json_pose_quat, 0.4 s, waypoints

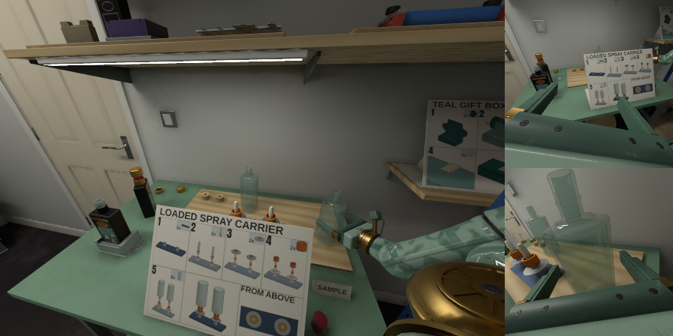R 351 -568 121, 96 -21 -19, -22 -98 0, 109. L 414 230 287, 48 -85 -22, -87 -42 -25, 110. Base. Head -36 28. Camera 150 -54 575, 71 -53 -46, -59 -80 0
{"right": {"position": [0.351, -0.568, 0.121], "rotation": [0.069, 0.766, -0.083, 0.634], "gripper": 0.109}, "left": {"position": [0.414, 0.230, 0.287], "rotation": [0.244, 0.617, -0.478, 0.575], "gripper": 0.110}, "base": [0.000, 0.000, 0.000], "head": [-0.636, 0.480]}

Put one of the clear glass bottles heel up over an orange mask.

{"right": {"position": [0.360, -0.570, 0.111], "rotation": [0.070, 0.767, -0.084, 0.633]}}
